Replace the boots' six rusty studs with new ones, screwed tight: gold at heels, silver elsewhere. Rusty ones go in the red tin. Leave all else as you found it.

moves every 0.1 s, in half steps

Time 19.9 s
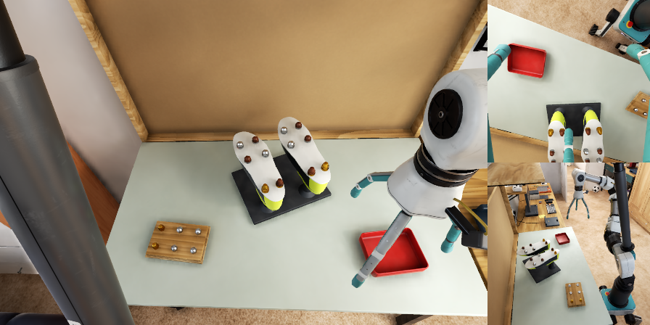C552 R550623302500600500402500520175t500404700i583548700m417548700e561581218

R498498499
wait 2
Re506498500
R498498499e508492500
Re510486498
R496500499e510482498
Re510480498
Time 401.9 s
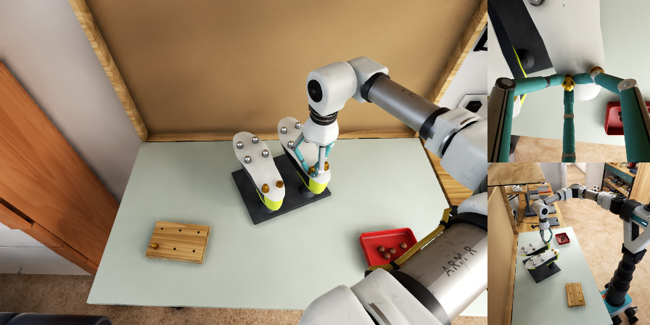C552 R534668372499600500587500450013t500487699i511507699m489506699e580584296

R500498498500648498500e500498500
R500498498500648498500
R500498498500648500500
R500498498500648500500m513491494
R500498498500650500500
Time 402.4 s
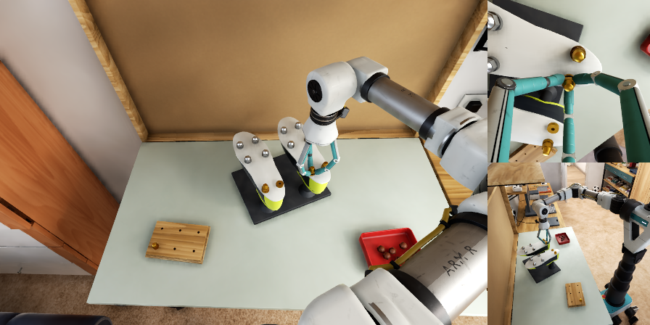C552 R534668372499600500505500400013t500487699i511507699m489507699e580584297

R500498498500650498500e502496500
R500498498500650498500
R500496498500648498500
R499496496500648500500
R499498496500648500500
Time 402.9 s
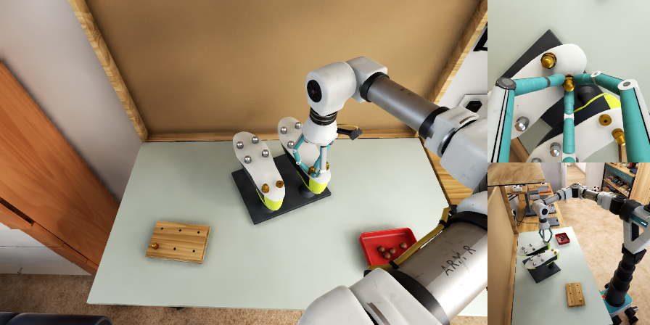C552 R534668372500600500419500442013t500488699i511508699m489507699e580584297

R499498496500648500500
R500498498500648500500
R498498499500650500500e500498500
R498498499500650500500
R498498499500642500500
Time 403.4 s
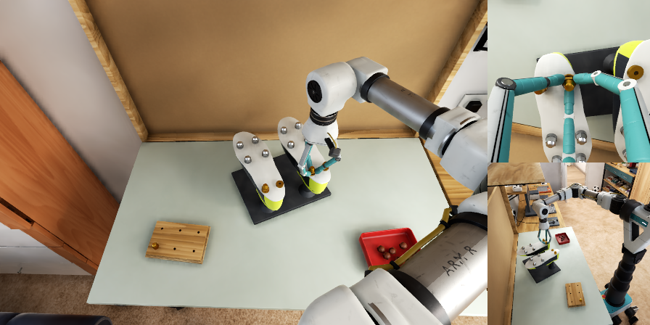C552 R534668372500600500407500537013t500488699i511507699m489507699e580584296

R500498498500604500500
R500496498500560500500
hold
hold
hold
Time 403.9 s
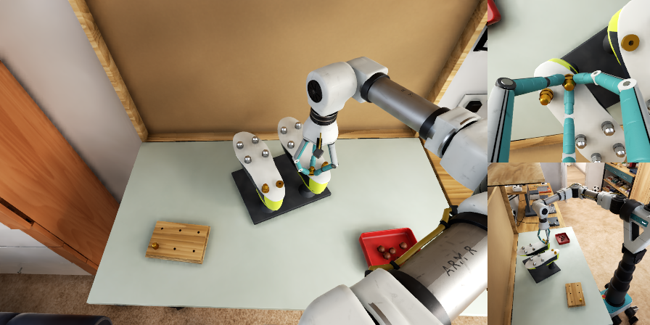C552 R534668372500600500426500568013t500488699i511507699m489507699e580584296

hold
R498498499500496500500t500507498i489494496m509493496
R498498499500492500500t500502499i496498499m503498499
R498498499500478500500t500499500i501500500m499500500
R499498496500460500500t500499500i501501500m499501500
R499498496502424500500t500499500i502501500m498501500
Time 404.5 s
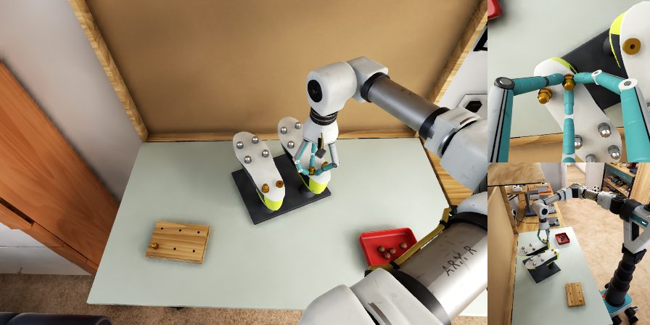C552 R534668372499600500420500560016t500486699i513508700m488507699e580584297

R499498496502390500500t500498500i502501500m498502500
R497496497502364500500t500497500i503501500m497502500e502494500
R498496499500354498500
R498496499500348498500
R498496499500348500500t500499500
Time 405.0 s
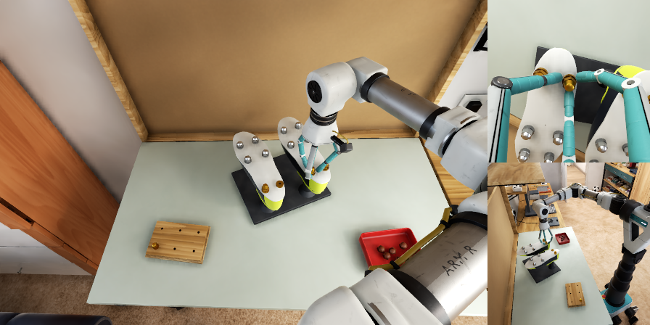C552 R534668372500600500402500481023t500483699i516510700m485509699e580584297

R499498496500346500500t500499500m499500500
R499496496500346500500t500499500
R497496497500346500500t500499500
R497496497500346500500e500498500
R497498497500346500500
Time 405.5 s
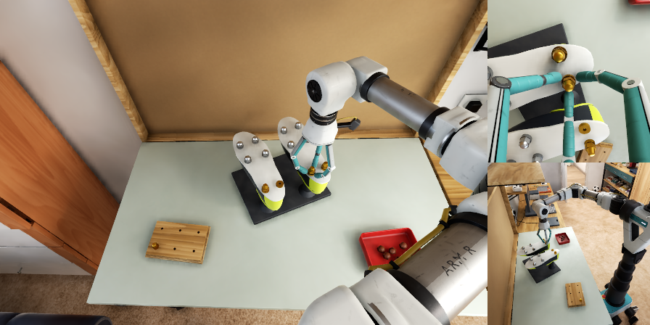C552 R534668372500600499467499406024t500481699i516510700m484509699e580584297

R498498499502346500500
R498498499502346500500
R498498499500346500500
R500496498500348500500
R499496496500348500500e501500498
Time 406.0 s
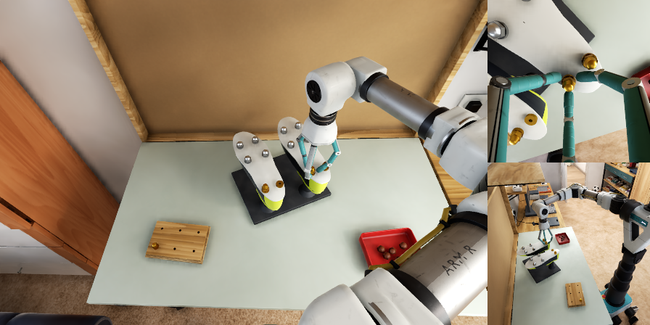C552 R534668372500600500564500423025t500481699i516510700m484509699e580585297

R499498496500346500500
R500498498500346500500i502500500
R500498498500346500500i501500500
R498496499500346500500e502496500
R497496497500346500500
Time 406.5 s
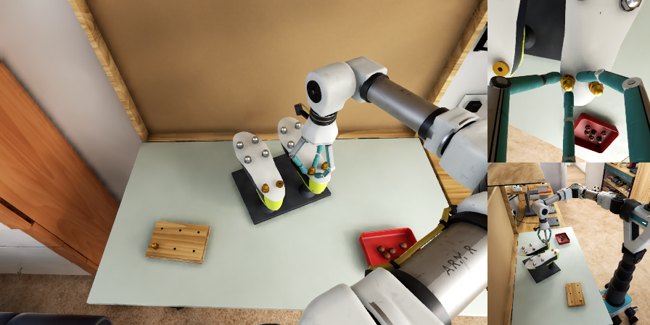C552 R534668372500600500599500516025t500481699i516510699m484509699e580584297

R497496497500346500500
R497496497500346500500
R500496498500352500500t500502500i498499500m502499500
R500496498500376500500t500505500i496498500m503498500
R500498498500408500500m503498500
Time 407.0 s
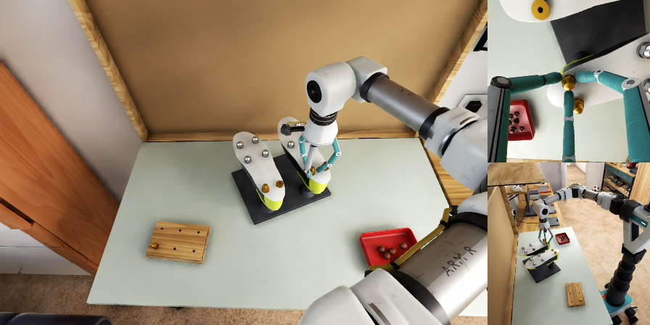C552 R534668372500600500540500592021t500483699i515509699m485509699e580584297

R498498499500442500500t500505500i496497500m503498500
R497498497500468500500t500499500i496497500m503498500
R498498499500492500500t500499500i500499500m503498501
R500498498500514500500m504498501
R499498496500556500500t500505499i495497498m504498499e500496500
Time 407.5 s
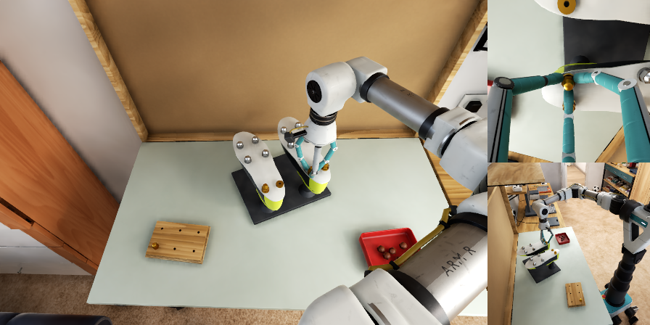C552 R534668372500600500518500598016t500484700i513507700m489506700e580585297

R497498497500596500500t500509497i489494496m508495496
R497498497500628500500t500511496i485492494m511493494
R497498497500642500500t500508498i488494496m508494496
R498496499500648500500t500507498
R500496498500650500500i491497497
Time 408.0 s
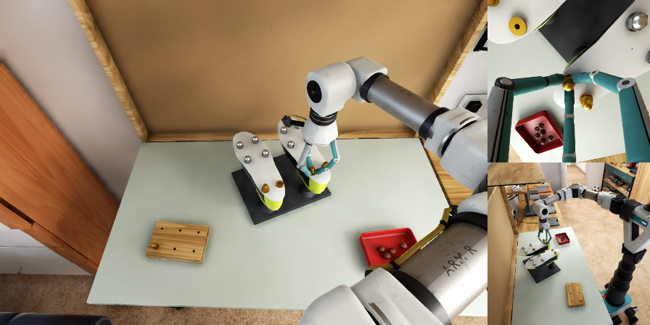C552 R534668372500600500582500558012t500487699i511504699m490507699e580584297

R500498498500650500500i490499497m508493496e500500500
R500498498500650500500
R500498498500650500500
R500498498500650500500
R499498496500650500500e502496500
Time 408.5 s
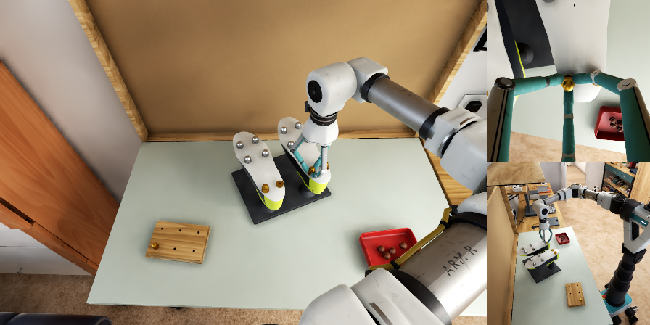C552 R534668372500600500592500462013t500487699i511506699m488506699e580585297

R497498497500650498500
R497496497500650498500
R498498499500652500500
R500498498500652500500
R500498498500650500500
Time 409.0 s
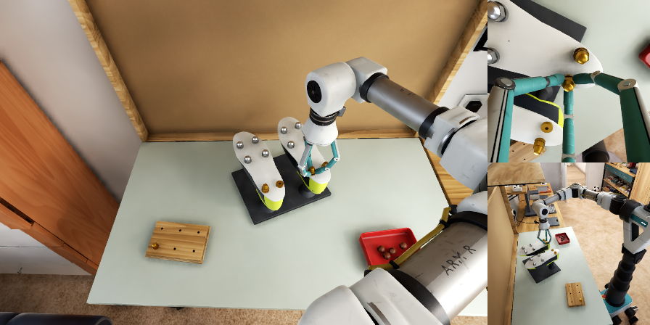C552 R534668372500600500516500401013t500487699i511506699m488506699e580584297

R500498498500650500500m511494496
R498498499500650500500e500498500
R498498499500650500500t500507498i489496497m509495497
R498498499500650500500i490496497m511494496
R497498497500650500500
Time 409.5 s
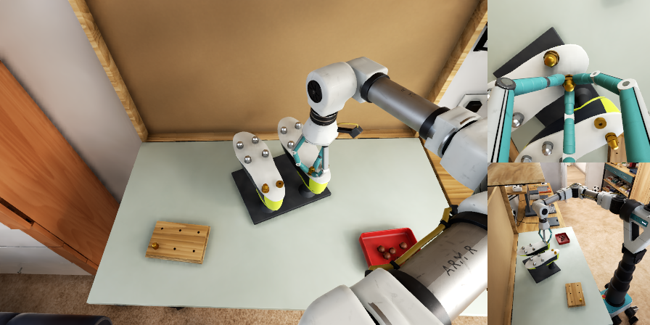C552 R534668372500600500425500434012t500488699i511505699m489508699e580584297

R497498497500650500500i489498497m511492496
R499498496500650500500t499508497i488498497m512491495
R500498498500650500500t499507498i489499498m511491496e500500500
R500500498500652500500t499508497i487499497m512491495
R498500499500644500500t499509497i485497496m513490495
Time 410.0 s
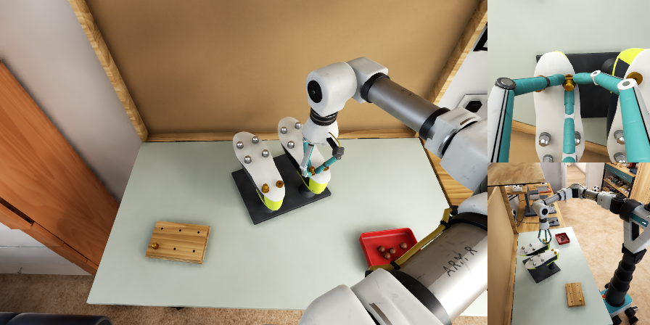C552 R534668372500600500404500528013t500488699i512507700m489507699e580584297

R498500499500606500500t499506498i489498496m509493496
R498498499500562500500t499507498i487497496m511493496
Rt499508497i486497496m512492495
Rt499510497i486497496m515490494
Ri486498496m514490494
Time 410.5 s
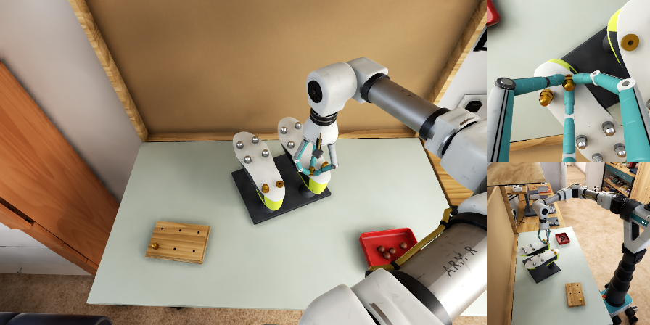C552 R534668372499600500427500569012t500488699i510506699m489507699e580585297

Rt499509497m513491495
Rt499507498i489498497m509493497
R500498498501494498500t500502499i496499499m503498499
R500498498501490498500t500499500i501500500m499500500
R500498498500476500500t500499500m499501500
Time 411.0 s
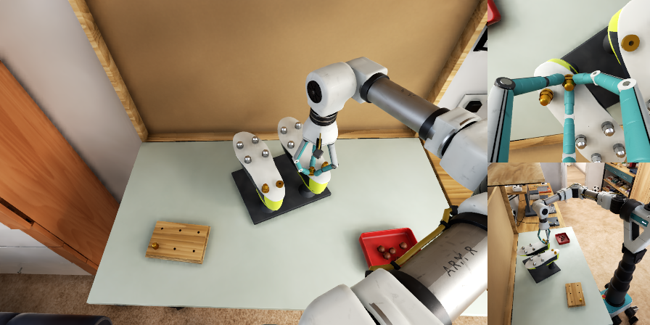C552 R534668372500600500426500567015t500486699i512507699m488508700e580584297

R500498498500460500500t500498500i502501500m498501500
R500498498500426500500t500498500i501501500m498501500
R498498499500394500500t500496500i503501500m497502500e502494500
R497498497500372500500t500498500
R497498497500360500500
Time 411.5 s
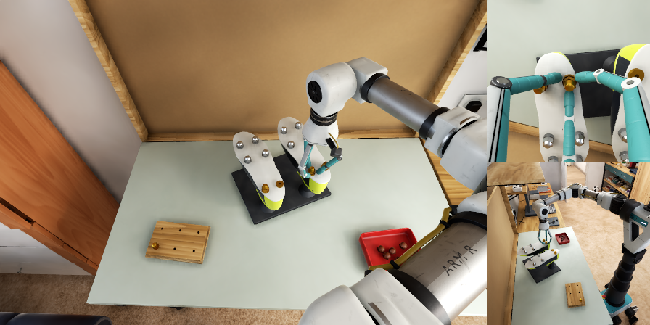C552 R534668372500600500401500514023t500482699i515509699m485510700e580584297

R497496497500356500500
R497496497502354500500t500499500
R498496499502354500500i501501500m499500500
R498498499502354500500
R500498498500354500500t500499500e500498500
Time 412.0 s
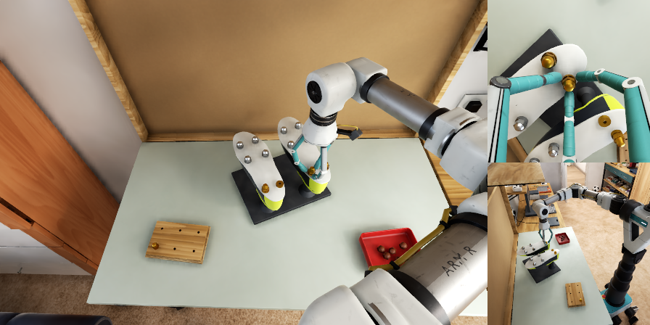C552 R534668372500600500433500426025t500482699i516509699m484510700e580585297

R500498498500354500500
R498496499500356500500
R497496497500356500500
R497496497500354500500
R499496496502354500500
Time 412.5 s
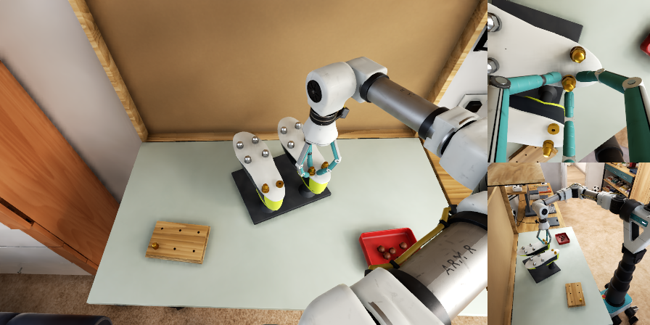C552 R534668372500600500524500403025t500481699i517509699m484510700e580584297

R499498496502354500500
R499498496502354500500e503494497
R498498499500354500500
R498496499500354500500
R498498500500354500500
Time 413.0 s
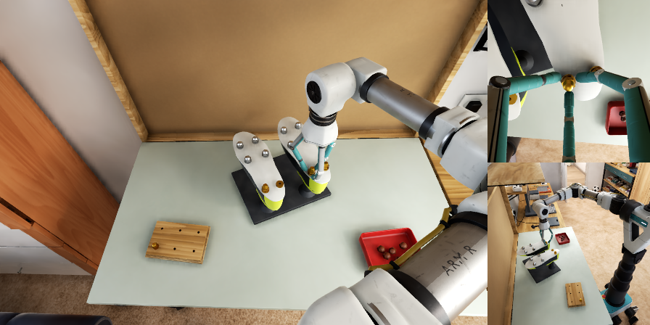C552 R534668372500600500594500466025t500481699i516509699m484510700e580584297

R500498498500360500500t500502501i499499501m503498500
R499496496500382500500t500504501i497498501m505497500
R499496496500412500500t500505500i496498500
R497496497500444500500t500506500i495497500m505497500
R500498498500468500500t500502500i495497500m505497500
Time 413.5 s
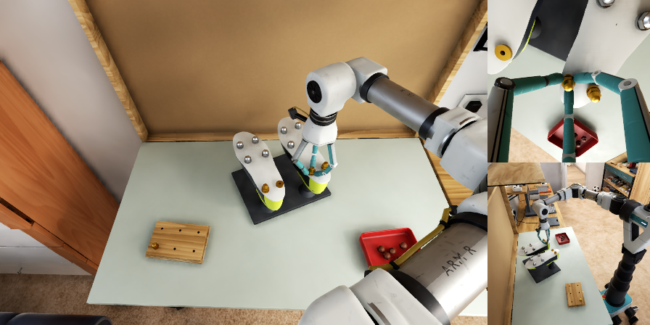C552 R534668372500600500595500532016t500485700i512507700m488507700e580584297

R500498498500490500500i499499500m501499500
R500500498500514500500t500505497i495497497m506496497
R497500497500556500500t500509496i491495495m510495495
R497500497500596500500t500509497i491495496
R498498499500626500500i491495497m510494496e500498500
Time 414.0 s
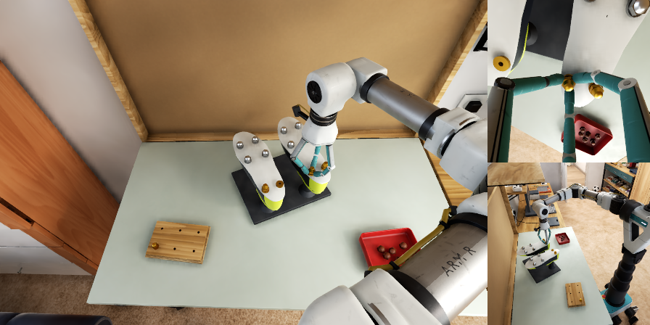C552 R534668372500600500600500505012t500487699i511505698m490508699e580585297

R500498498500640500500t500509498i489495497m510492496
R500498498500646500500t500510497i488497497m511490495
R500498498500648500500t500511496i487498496m511490495
R500500498500648500500
R500500498500648500500t500512496i486498496m510489496e500500500
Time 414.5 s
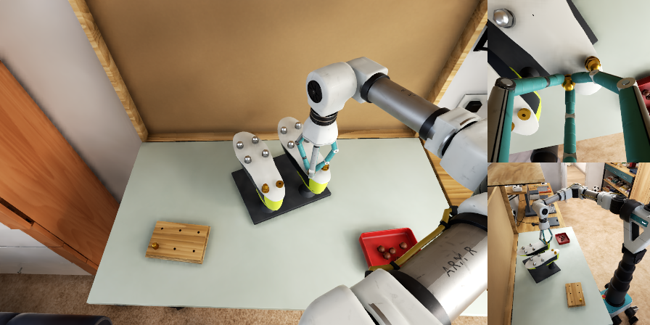C552 R534668372500600500560500420012t500487699i511504698m491508699e580585296

R500500498500648500500i485499496m510487495
R500500498500648500500
R500500498500648500500
R497500497500640500500
R498500499500604500500t500511496i488496496
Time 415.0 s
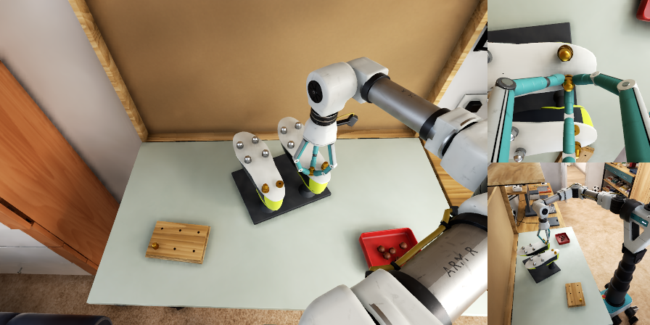C552 R534668372499600500468500405011t500487699i510506699m489506699e580585296

hold
R498500499500526498500
hold
R498500499
hold
R498500499500502500500t500513495i484493494m517488493
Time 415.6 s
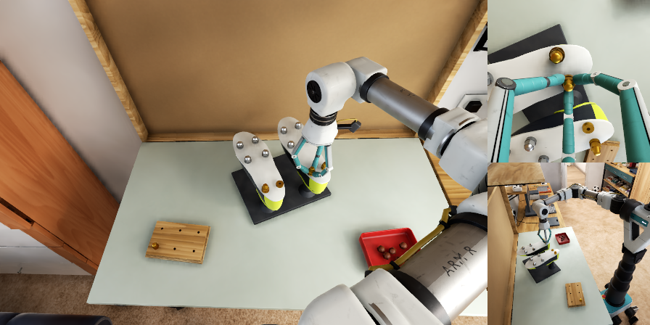C552 R534668372500600500451500413012t500487699i510507699m488506699e580585297

R498500499500518500500t500516494i480491492m521486491
R498500499500536500500i479490491m522485490e503492497
R500500498502552500500t500516494
R500500498502560500500m521485491
R500500498500564500500
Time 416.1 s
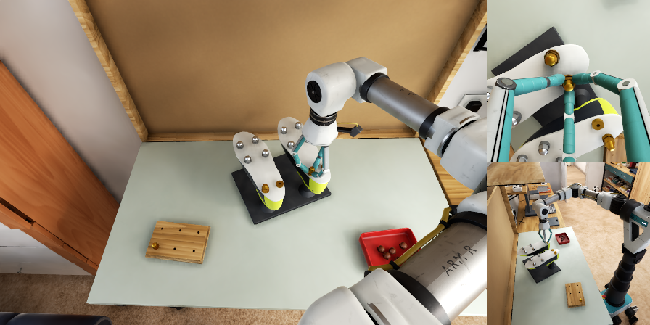C552 R534668372500600500432500427012t500488699i510505698m489507699e580584297

R500500498500564500500
R500500498500564500500i478493492m519483491
R500500498500564500500
R499500496500564500500t500517494i476495492m516481491
R499500496500564500500
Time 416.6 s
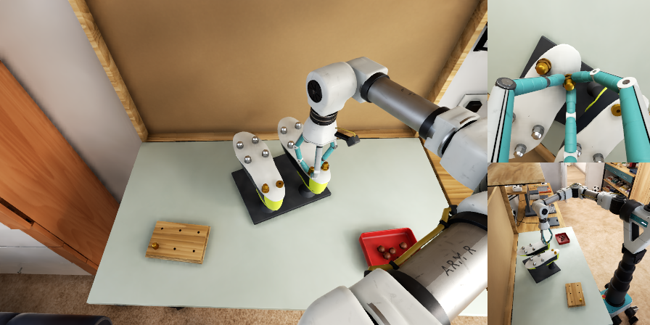C552 R533668372499600500408499462012t500488699i513504699m492509699e580584297

R499500496500566498500i474497491m515479491
R499500496500562498500
R499500496500546498500i473498491m514478491
hold
Ri472500491m513476491
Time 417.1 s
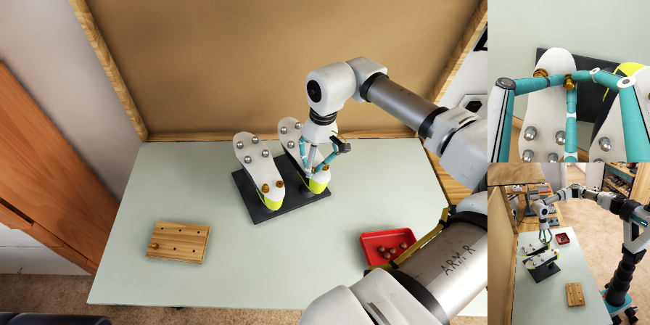C552 R534668373500600500400500496012t500488699i513503699m493509699e580584297

hold
R499500494500502500500i471501491m512475491
hold
R499500494500500500500t500513496i482495494m513487494
R499500496500492500500t500504498i492501498m503493498
R499500496500480500500t500499500i501500500m499500500
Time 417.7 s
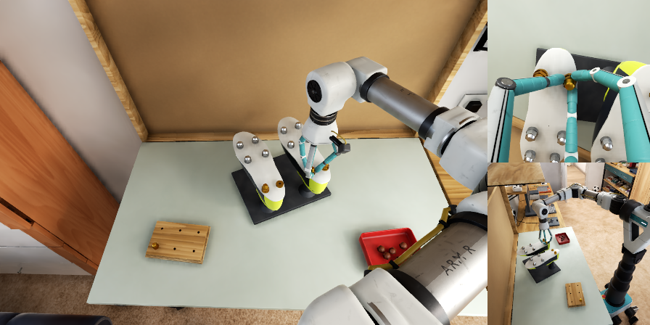C552 R534668373500600500400500496014t500487699i514503699m493510699e580584297

R499500494500470500500t500499500i501501500m498500500
R499498494500462500500t500498500i501501500m498500500
R499496496500464500500t500498500i502502500m498500500
R497492497500472500500t500496500i503502500m497501500
R497486497500482500500t500497500
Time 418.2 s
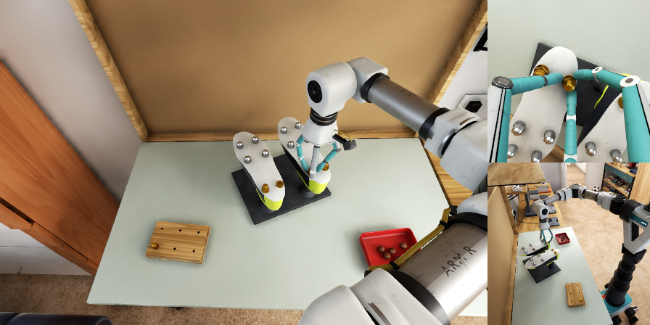C552 R534668372500600500403500475022t500483699i517505699m488512699e580585297

R495476497502488500500
R482460492502486500500i500502500m497500500
R461448485500476500500t500499500i499503500m497498500
R430442475500456500500m497498500e490482517
R401442468500438500500i499502500
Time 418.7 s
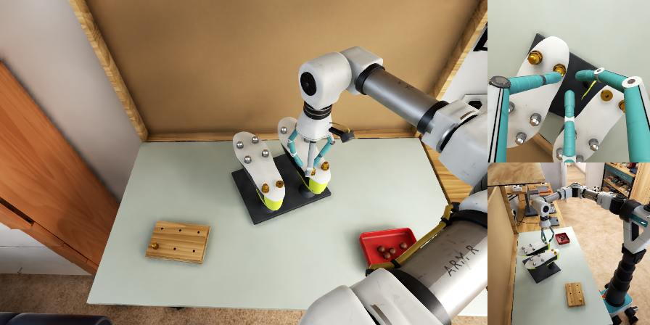C552 R527660370500600500409500459025t500481699i517508699m484510699e580583297

R380444460500426500500
R371452456500418498500
R366468454500416500500
R366488454500414500500
R366514454500414500500e455498557
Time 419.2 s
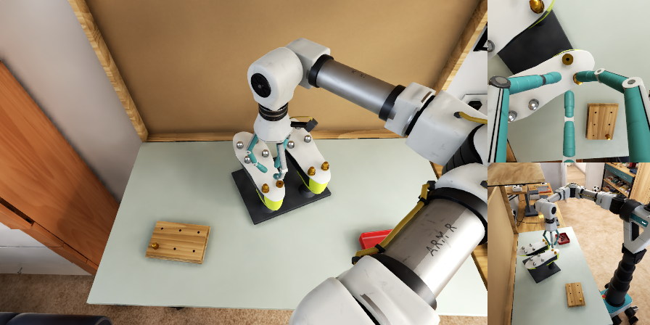C552 R502654362500600500444500417025t500481699i517509699m484510699e573580306

R369538455500414500500
R369552455500414500500
R369560455498412500500
R370564453498412500500
R369564455500412502500
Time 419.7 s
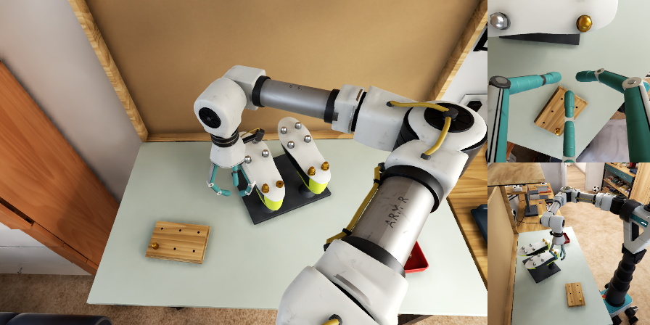C552 R477665354501600499500499400025t500481699i517509699m484510699e560583320

R369564455500414502500e415528563
R369564455500414502500e405524564
R369562455500414500500e398526561
R370564453500414500500
R369564455500414502500
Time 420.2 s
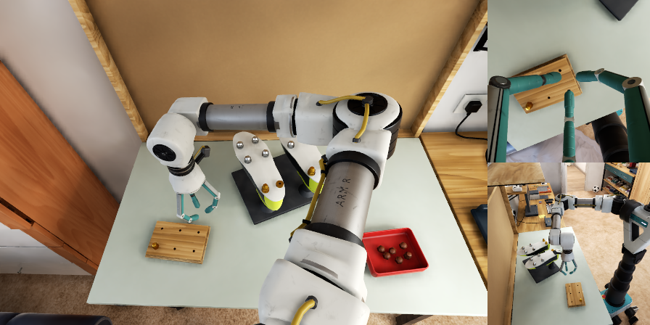C552 R452677346501600500556499417025t500481699i517509699m484510699e540588333

R371564455500414502500
R371564455500414502500
R371564455500414502500
R373562456500416502500
R382558458500422502500e380534514
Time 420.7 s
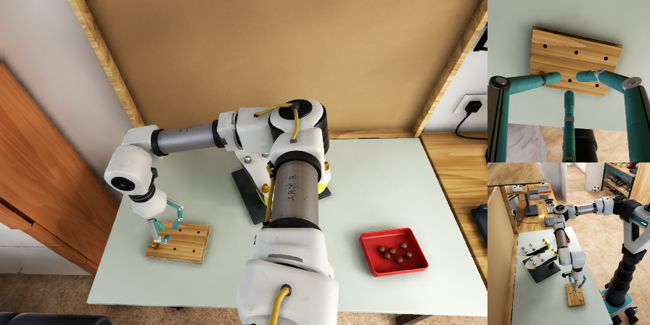C552 R427691337500600499592499461025t500481699i517509699m484510699e515596341

R402546465500436502500
R430532475502452501500
R459518484502472501500
hold
R493502496
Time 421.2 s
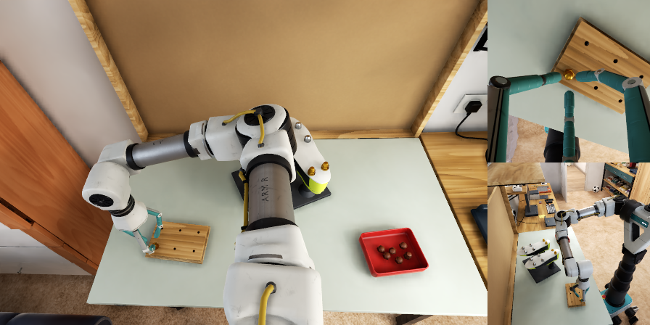C552 R415696333500600500599500487025t500481699i517509699m484510699e501599342

R498500499500498500500
hold
hold
hold
R500506498e502516501
R499516496e502520501
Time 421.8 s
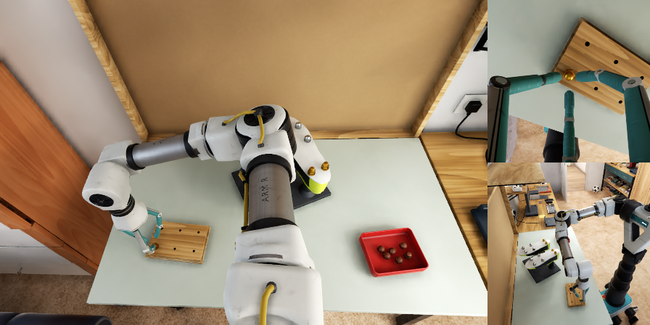C552 R415696333500600500599500487025t500481699i517509699m484510699e500600342

R499528496e502524500
R500532498
R500534498
R499532496
R499526496
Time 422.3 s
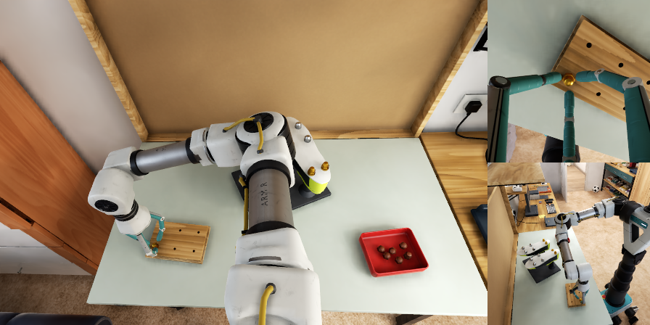C552 R415703333500600500599500487025t500481699i517509699m484510699e500604342

R499520496
hold
hold
R498500499
Rt500502500i498499500m501498500
Rt500504500i496498500m503497500
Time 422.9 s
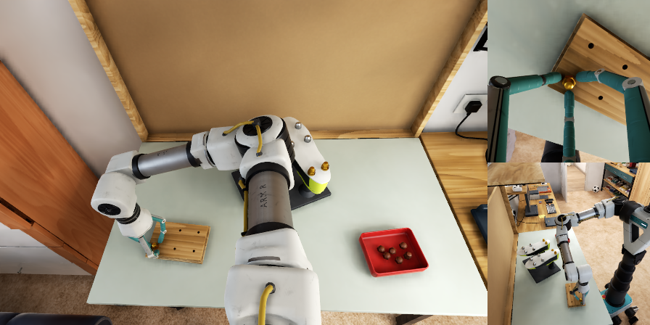C552 R415705333500600500599500487024t500481699i516509699m484510699e500606341

hold
Rt500504500i496498500m504498500
Rt500504500i496498500m504498500
Rt500504500
Rt500501499i498499499m502499499
R500500498t500504498i493496497m507496497
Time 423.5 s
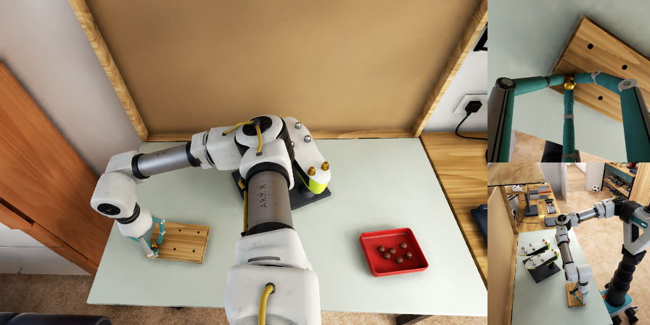C552 R415705333500600500599500487015t500486700i512507700m488507700e500606341

Rt500506497i491495496m509495496
Rt500506498i492495497m508495497
hold
hold
R500490498
R500482498
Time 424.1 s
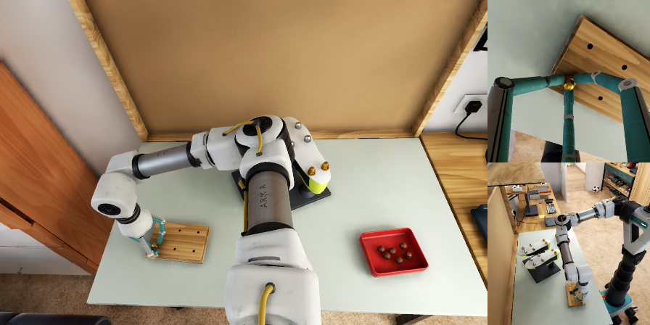C552 R415705333500600500599500487013t500487698i512507699m489507699e500606341

R500474500500498500500
R506468500500496500500
R524456506500484500500
R547442513500472500500
R573428520500454500500
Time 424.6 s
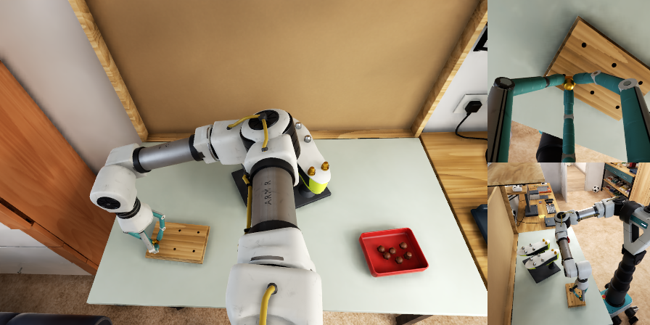C552 R418699334500600500600500494013t500487698i512507699m489507699e504601342

R596418527500442500500
R611416531500432498500
R616414534500428498500
R618414534500426498500
R618412534500426498500
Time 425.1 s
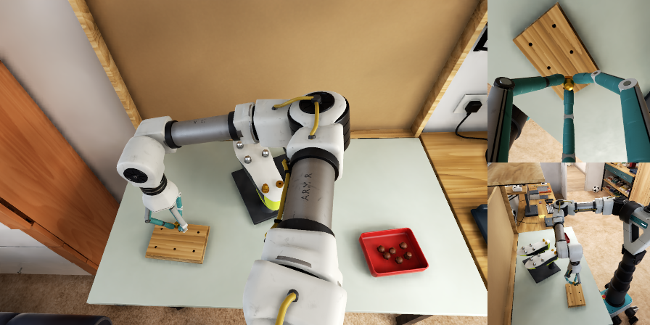C552 R439683341500600500593500537013t500487698i512507699m489507699e526590339

R618412534500426500500e622450450
R618412534500426500500e614450446
R618414534500426498500
R618416532500426498500
R618414534500426498500
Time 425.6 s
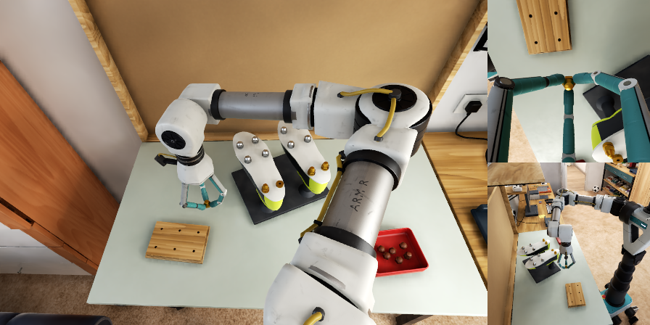C552 R463666348500600500564500577013t500487698i512507699m489507699e548581329

R618414534500426500500
R618424534500426498500e585480429
R620440535500426498500
R622470535500426498500
R625502536500426498500
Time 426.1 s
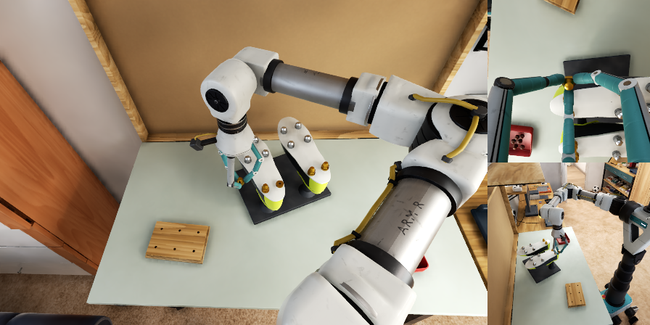C552 R486653355499600500520500598013t500487698i512507699m489507699e565578315

R623528537500428498500
R616540534500434500500
R596538527502446500500
R571530519502460500500
R542516510501474498500
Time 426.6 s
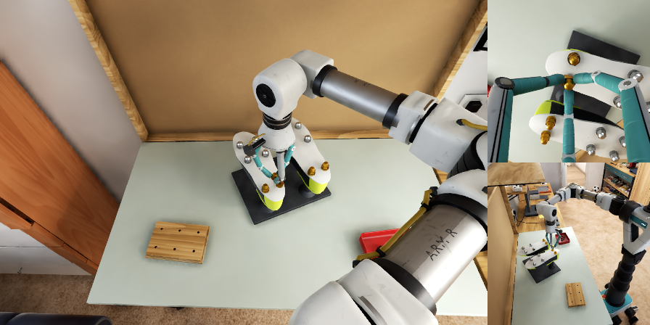C552 R508659362499600500479500598013t500487698i512507699m489507699e575582304

hold
hold
hold
hold
hold
R496508499t500506498i490494496m510494496
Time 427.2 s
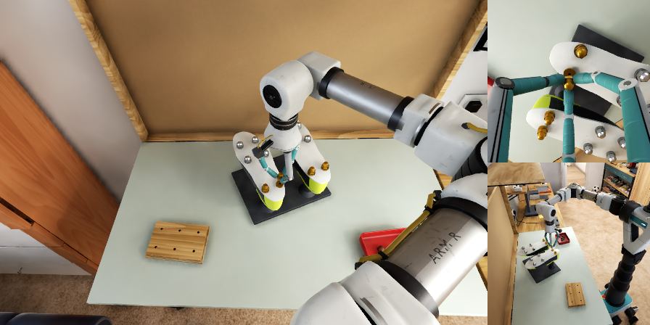C552 R511661363500600500473500596013t500487698i512507699m489507699e576582303

R496518499t500509497i487493495m512492495
R496528499m513492495
R497530497
R497526497
R497518497500508502500
